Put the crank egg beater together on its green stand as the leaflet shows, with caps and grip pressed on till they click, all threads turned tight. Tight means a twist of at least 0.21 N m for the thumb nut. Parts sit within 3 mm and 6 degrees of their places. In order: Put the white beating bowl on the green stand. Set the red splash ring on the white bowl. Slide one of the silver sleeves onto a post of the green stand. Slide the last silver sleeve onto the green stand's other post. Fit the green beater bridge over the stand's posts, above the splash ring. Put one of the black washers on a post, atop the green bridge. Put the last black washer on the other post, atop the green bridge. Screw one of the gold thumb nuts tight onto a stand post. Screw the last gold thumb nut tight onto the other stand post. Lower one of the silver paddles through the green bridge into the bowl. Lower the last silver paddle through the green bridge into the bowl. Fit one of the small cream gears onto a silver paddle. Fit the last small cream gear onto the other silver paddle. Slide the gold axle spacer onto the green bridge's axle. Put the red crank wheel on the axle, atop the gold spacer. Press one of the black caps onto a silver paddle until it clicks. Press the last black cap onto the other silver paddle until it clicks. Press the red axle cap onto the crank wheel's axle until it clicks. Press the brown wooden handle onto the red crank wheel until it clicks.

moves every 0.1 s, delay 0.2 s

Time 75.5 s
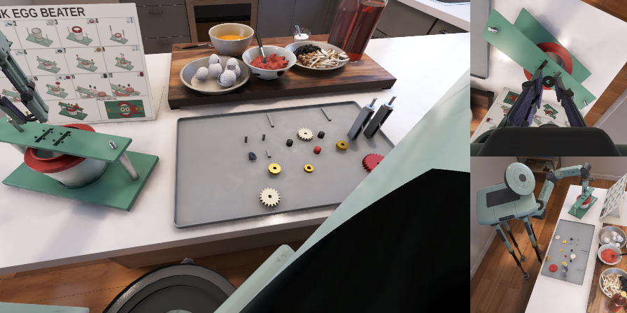C550 R402557324501600499412501452022e408537245 E460550

R447508508
R459510506500499501500
R473510505
R487507503
R495503502
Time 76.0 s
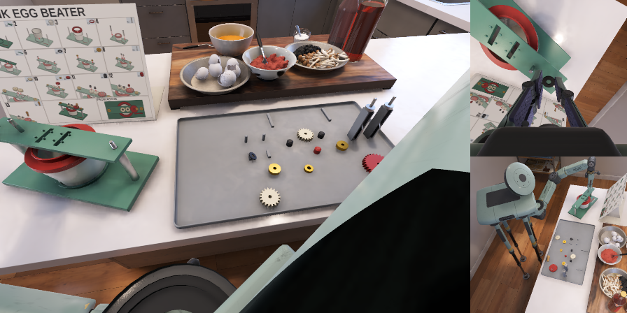C550 R378560327501600500413501451022e408538252 E460550

hold
hold
R497503505
R494505509
R494508509
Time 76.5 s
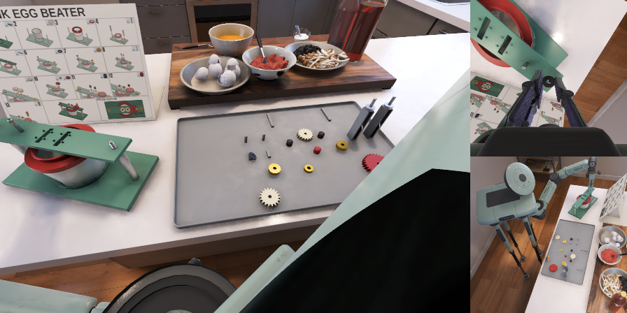C550 R376561328500600500413500451022e408539253 E460550

R495509507
R497508503
R499507501
R500507500
R500508500
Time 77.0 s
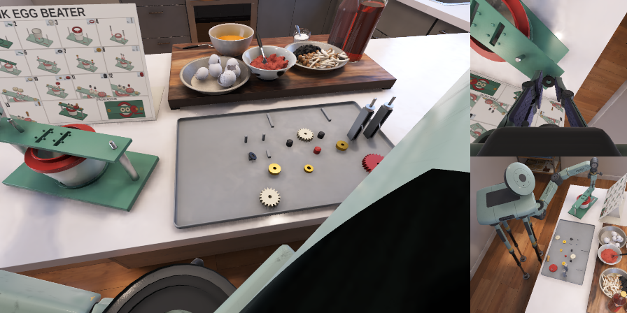C550 R374565331500600500413500451022e407541256 E460550

R500509500
R500510501
R500506501
hold
hold
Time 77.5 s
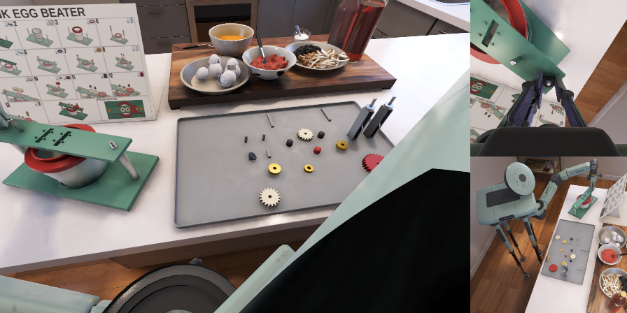C550 R374569331500600500413500451022e406543255 E460550

R500500501500500500512
hold
hold
hold
hold
hold
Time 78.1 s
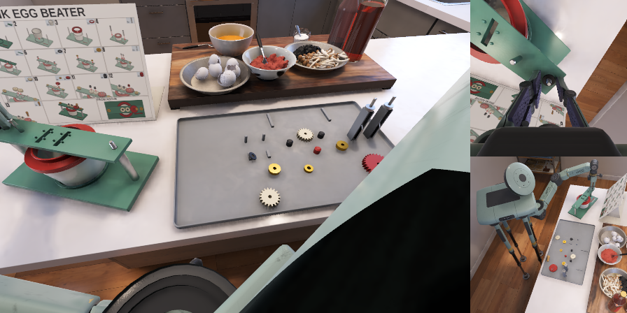C550 R374569331500600500413500450034e406543255 E460550

R500499499
R500490499
R502479500
R512469501
R524466501500501500500
R539476501500503500500e508483492
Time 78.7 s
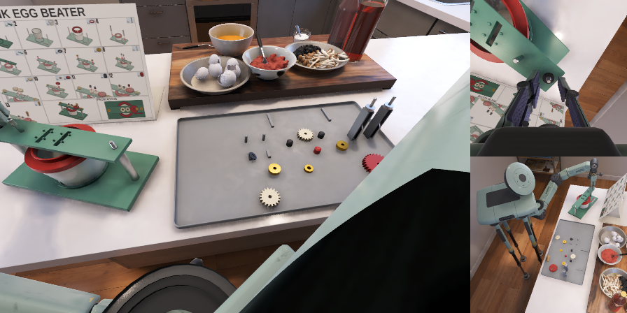C550 R375563331500600500413500450034e408539256 E460550

R551492501500504500500
R558501501500503500500
R558503502500503500500
R557505502500503499500
R557507501500503499500
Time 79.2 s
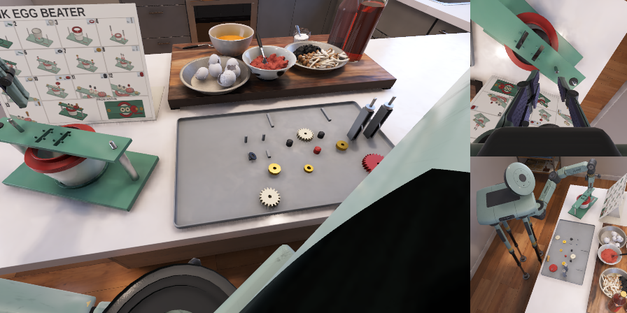C550 R399555332499600500411499455034e410533251 E460550

R558508501500503499500
R558508502500504499500
R559508502500504498500
R558508502500503498500
R558510502500503499500
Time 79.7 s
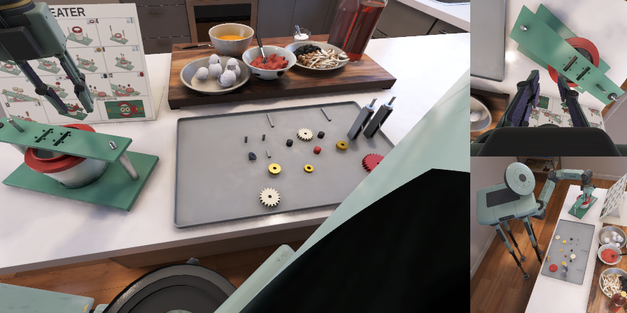C550 R429559333499600500408499461034e412531252 E460550

R557512502500503499500e504497518
R556516501500503499500e500508527
R556519502500503499500e500510531
R553521502500503499500e504506530
R553522502500503499500e505510536
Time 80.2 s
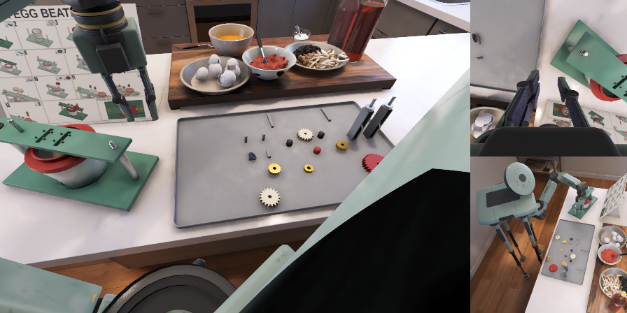C550 R459566334499600500406499466034e413531263 E460550

R554523501500503499500e508510538
R553523502500503499500e510512541
R553523501500503499500e514513544
R554523502500504499500e519508543
R552522502e522509542
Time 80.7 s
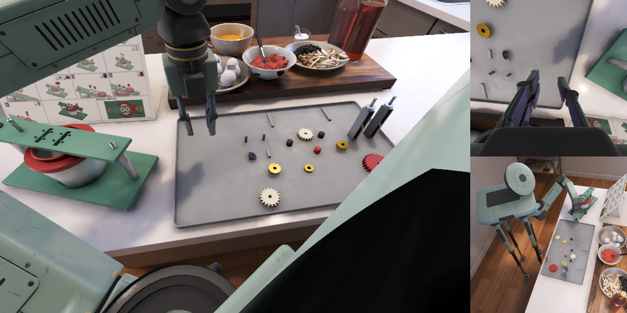C550 R487577335499600500404499471034e419536283 E460550

R548521501500503499500e523513541
R536518501e519511531
R523514501e513505518
R510507500e505502507
R503502500501501500500
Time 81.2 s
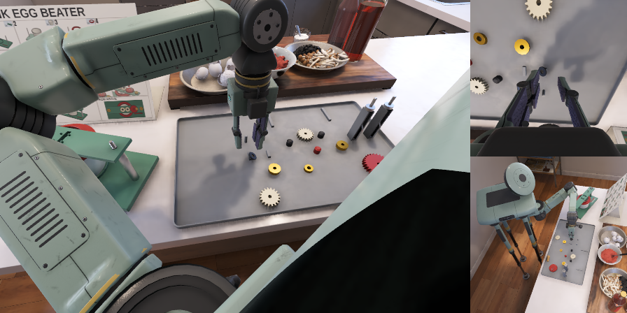C550 R510588336500600499403499475034e429540301 E460550

hold
hold
hold
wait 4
R499509500500500500503
R499518500
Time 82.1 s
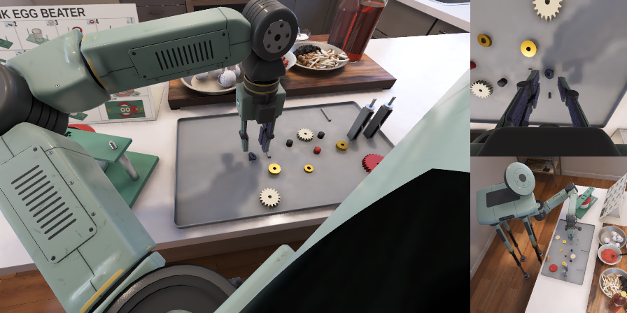C550 R512589336500600500403500476034e429540302 E460550

R499523500
R501522500
R505514501
R510505502
R512501502
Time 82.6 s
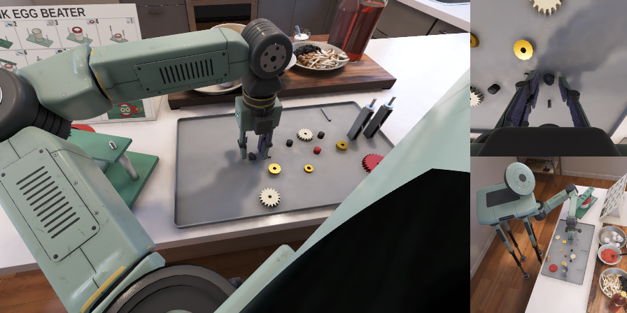C550 R512599337500600500403500476037e429543303 E460550

R511500502
R509500502
hold
hold
hold
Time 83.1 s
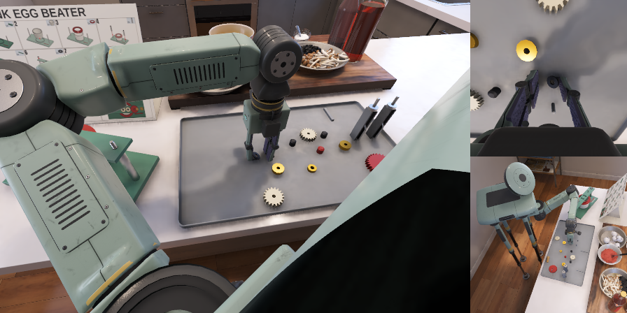C550 R516599337499600500403499476037e432542306 E460550

Re500495497
Re502484492
Re504474487
Re506469485
Re508468484
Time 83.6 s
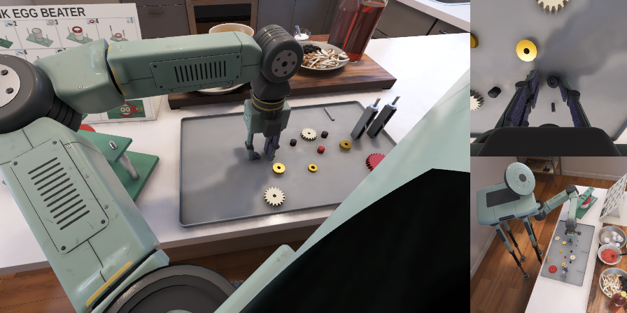C550 R516599338499600500403499476037e433536303 E460550

Re508474486
hold
hold
hold
R504491501500501498500e497507503
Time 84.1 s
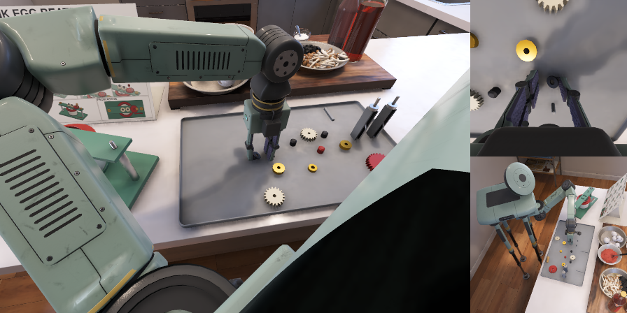C550 R516599338499600500403499476037e436527298 E460550

R504484501500505498500e493517508
R503484501500515498500e490534517
R500491500500524499500e490546523
R499496500501530500500e494540520
R499497500501531500500
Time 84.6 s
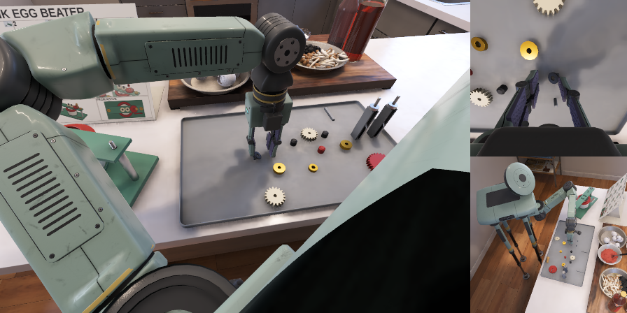C550 R517594338501600500400501491037e432539304 E460550

R499498500500531501500
R499498500500532501500e499507503
R499499500500532500500
R499499499500532500500
R499499500500532500500
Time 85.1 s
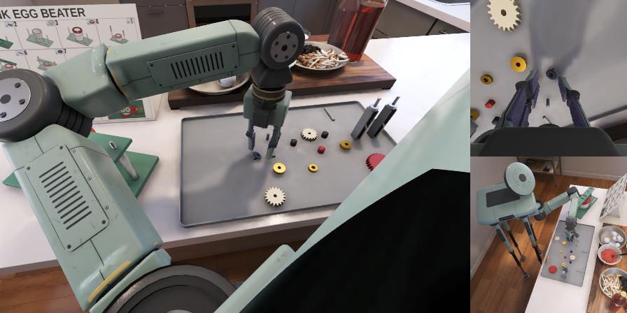C550 R516593338501600500411501546037e432547308 E460550

R499499500500531500500
R498499500501530500500e499505501
R498499499501528500500e499494496
R499499499500521500500
R500499500500514500500
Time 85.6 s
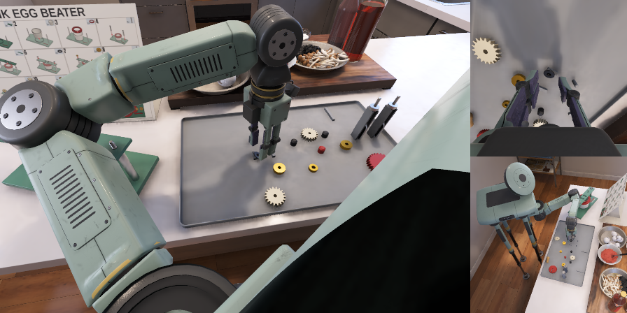C550 R516592337501600500450500586037e431550309 E460550

R500500501500507500500
hold
hold
R499501499500502500500
R498503499500505500500
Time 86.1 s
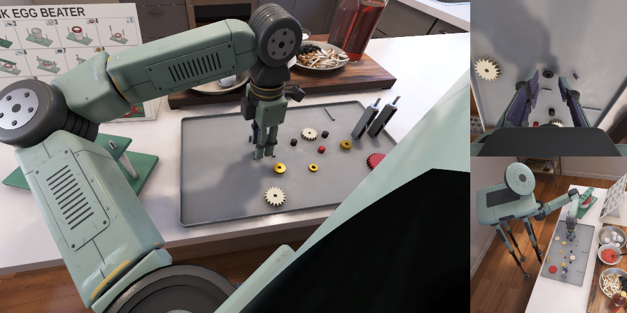C550 R515592337501600500466500594037e431551309 E460550

R497508499500507500500
R498513499500508501500
R499515498500506501500
R500514497500502500500
R501509494
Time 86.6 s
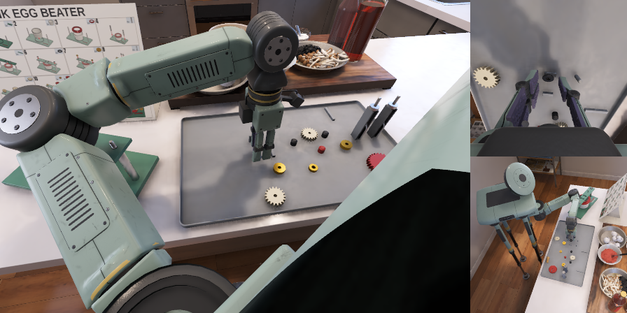C550 R514596337500600500476500597037e430554310 E460550

R502504490
R503501487
R503500486
R503500487
R503500488
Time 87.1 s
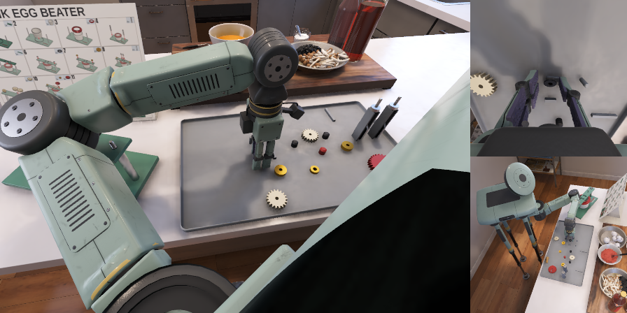C550 R515599333501600501476499597038e429555309 E460550

hold
R501500495
hold
hold
Re500497499
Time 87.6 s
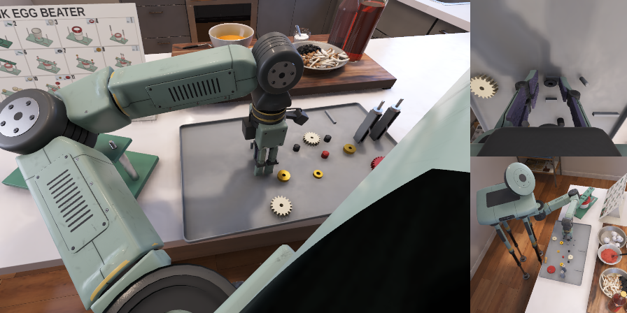C550 R516599330500600501477499597038e429554309 E460550

Re499483493
Re499469486
Re501462482
Re503462481
Re506462481
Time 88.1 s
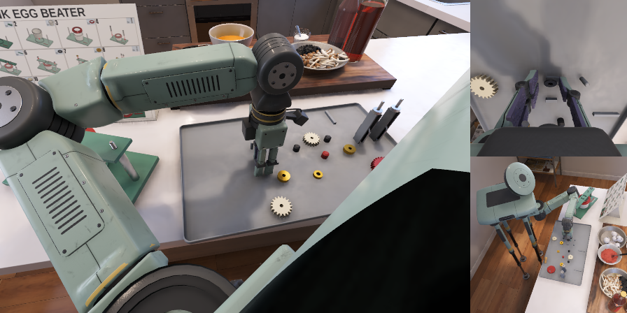C550 R516599330501600501477499597038e429544304 E460550

Re508463481
Re510464481
Re509471484
hold
hold
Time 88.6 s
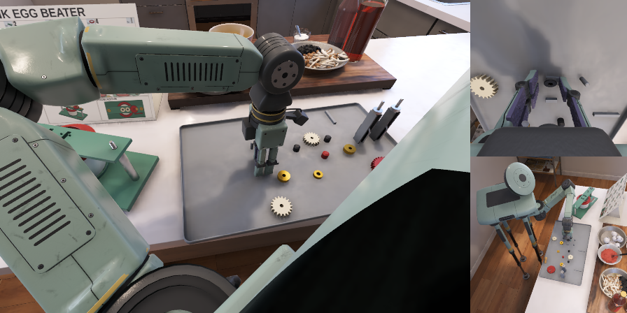C550 R516599330501600500477500597038e433526295 E460550

R500499498
R500490497499502501500e498505502
R500482496499506501500e495514507
R500483499499516500500e491533519
R500492503500526500500e492547529
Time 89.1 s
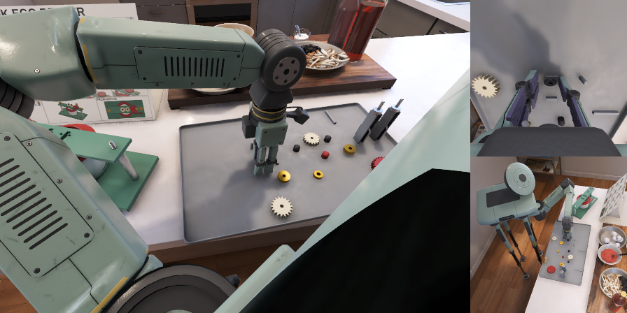C550 R516595329500600500481500598037e432528295 E460550

R500497504500530500500e497542526
R501497503500530501500
R501497502500524501500
R501499502500516500500
R500500501500508500500
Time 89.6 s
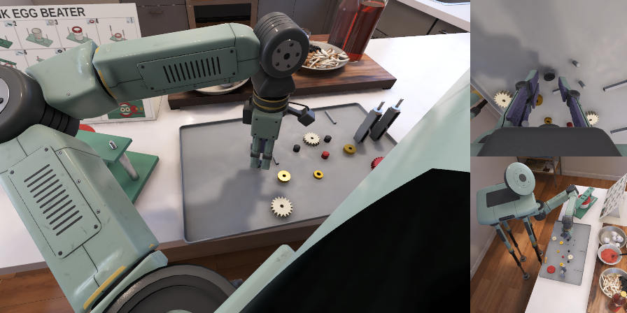C550 R516592330500600500528500596037e430544305 E460550

hold
R500500500
hold
hold
Re500487493
Re501474486
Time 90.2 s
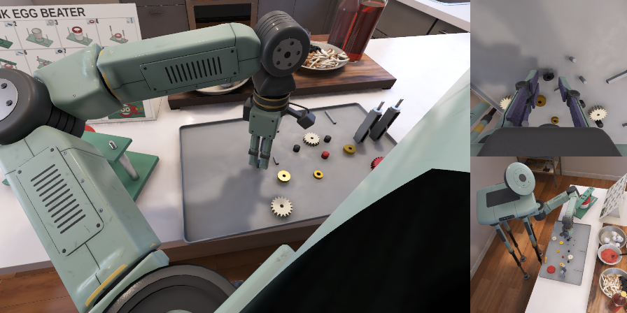C550 R516593331500600500535500594037e430545306 E460550

Re502468482
Re504468481
Re505470482
Re504481488
hold
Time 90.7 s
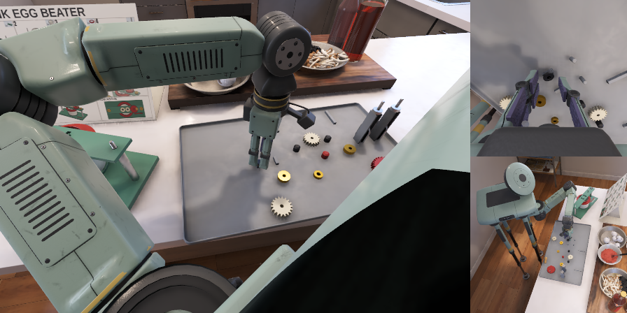C550 R516593331500600500535500594037e432530298 E460550

hold
hold
hold
R500500500500503500500
R500500500500507500500e497513508
R501500500500512500500e495523514
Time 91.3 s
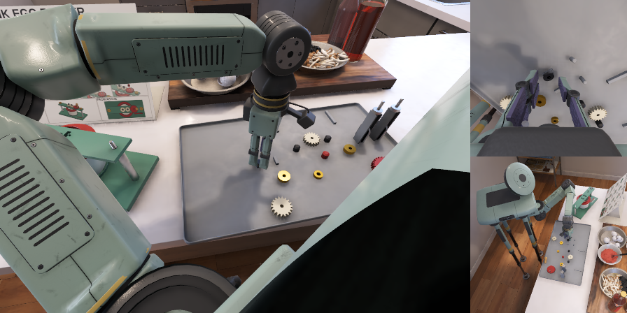C550 R516592331500600500535500594037e433529297 E460550

R501501500500516500500e495529518
R500501500500518500500e497530517
R500501500500518500500
R501501500500518500500
R501500500500519500500
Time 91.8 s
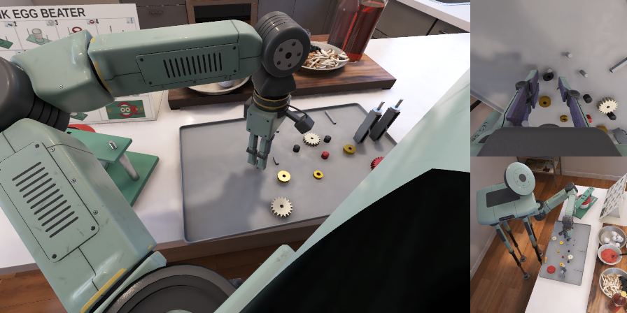C550 R516593331500600500558500582037e430542304 E460550

R501501500500519500500
R500501500500518500500
R500501500500518500500e501503502
R501501500500519500500
R501501500500518500500
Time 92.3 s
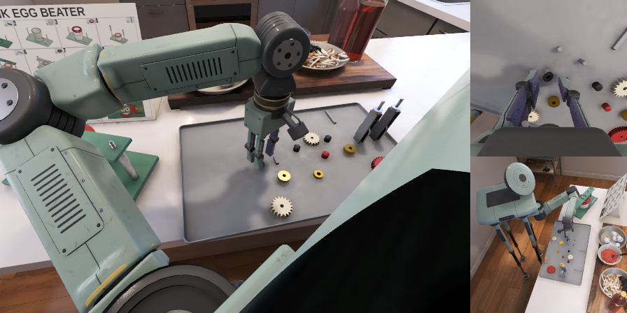C550 R516593331500600500581500558037e431546306 E460550

R500500500500518500500
R500500500500518500500
R501502500500516500500
R502507500500511500500
R503512500
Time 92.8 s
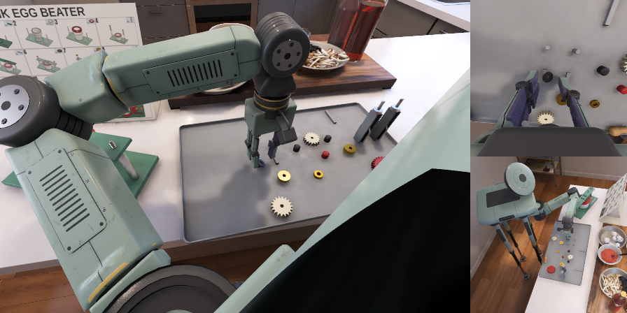C550 R517593331501600500596500528037e431550309 E460550

R507510501
R511504501500500500500
R513500501
R511498501
R505491501500499500500
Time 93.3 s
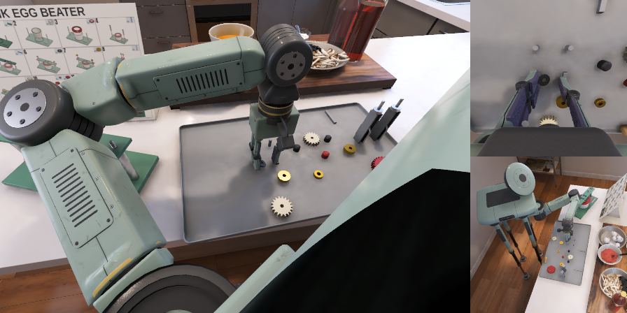C550 R520597331500600500598500521037e434551312 E460550

R499485500500497500497
R497487499500491500500
R498495499500485500500
R499500500500481500500
R500501500500480500500
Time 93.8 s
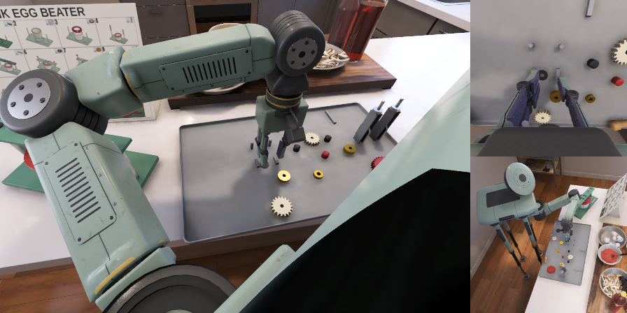C550 R522592331500600500596500529034e435547311 E460550

R500500500500480500500
R499500500500481500500
R499500500500480500500
R499500499500480500500
R500500499500481500500e499502501
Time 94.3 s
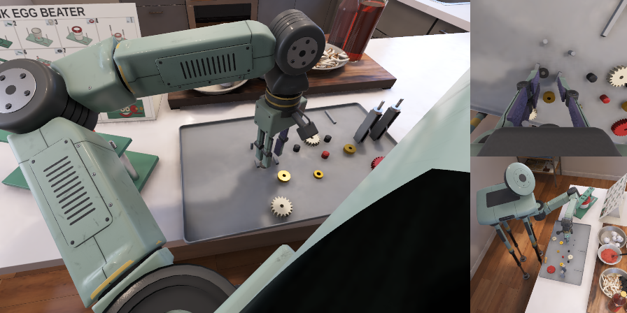C550 R521592331500600500579500561034e435542308 E460550

R500500500500481500500e499506503
R500500500500480500500
R499500500500480500500
R499499500500480500500e499497498
R499500500500480500500e499507503
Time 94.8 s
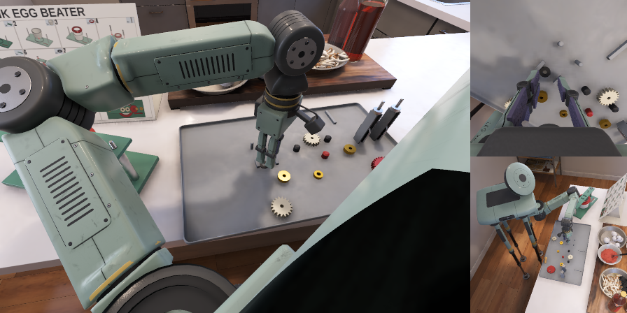C550 R521592331500600500552500585034e434541307 E460550

R500500500500480500500
R500500500500481500500e500498499
R500500500500481500500
R499500500500480500500e499501500
R499500499500480500500e499507503
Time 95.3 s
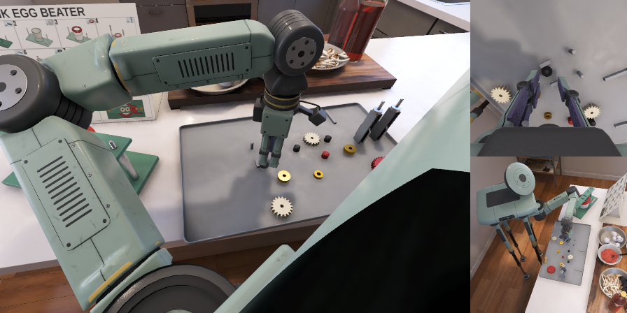C550 R521592331500600500518500598034e434541308 E460550

R500500499500480500500
R500500500500482500500
R499500500500483500500
R499500500500486500500e499500499
R500500500500490500500
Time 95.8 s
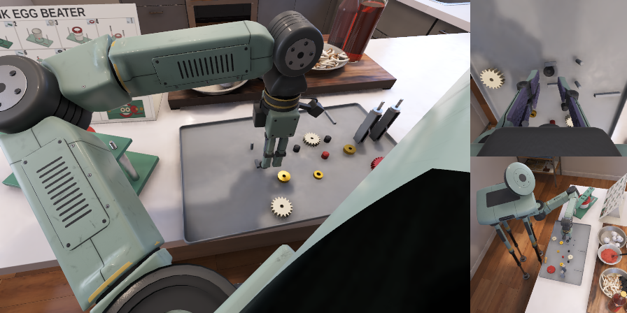C550 R521592331500600500483500599034e434540307 E460550

R500500500500495500500e500505503
R500500500500498500500
hold
hold
R499501500500503500500
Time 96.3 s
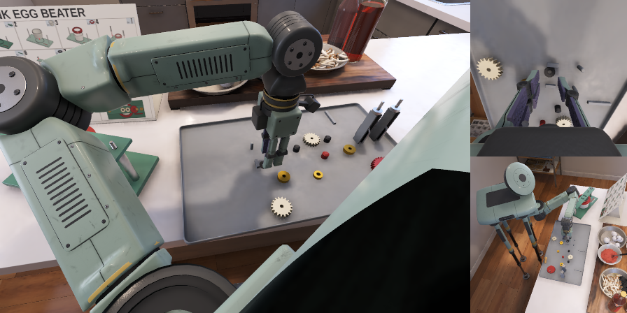C550 R521593331500600500470500595034e434542308 E460550

R497503500500506500500
R495507500500508500500
R495511500500509500500
R497514500500507500500
R499515500
